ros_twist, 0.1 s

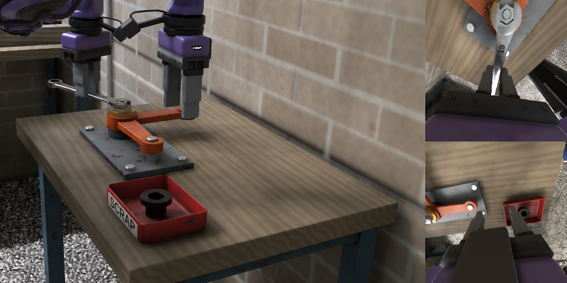R 484 -262 148, 0 0 -100, 7 -100 0, 58. L 407 63 90, -1 0 -100, -88 -47 1, 20. Base. Camera 102 -1148 450, 42 84 -35, 90 -43 5

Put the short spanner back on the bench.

right_twist: {linear: {x: 0.000, y: 0.000, z: 0.000}, angular: {x: 0.00, y: 0.00, z: 0.00}}
right_gripper: {position: 0.058}
left_twist: {linear: {x: -0.037, y: 0.038, z: 0.010}, angular: {x: 0.00, y: 0.00, z: 0.00}}
left_gripper: {position: 0.000}
cmd_vel: {linear: {x: 0.000, y: 0.000}, angular: {z: 0.00}}
